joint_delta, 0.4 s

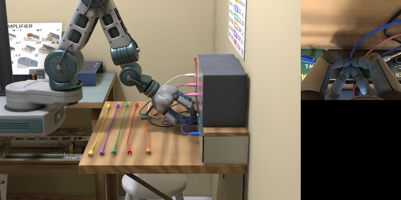R joints 18 -13 20 147 -6 -39 -53, 646 -62 49, 79 1 -61, 42 72 56, 3, tips 0 -14 155, 14 0 155, 0 8 153, -9 0 153. Torso joints 552. Base. Camera 568 -1697 604, -4 96 -29, 100 3 -2

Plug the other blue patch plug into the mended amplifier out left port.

R504496513503497466496497t500509494i484500490m500490493r511500492 B500500500
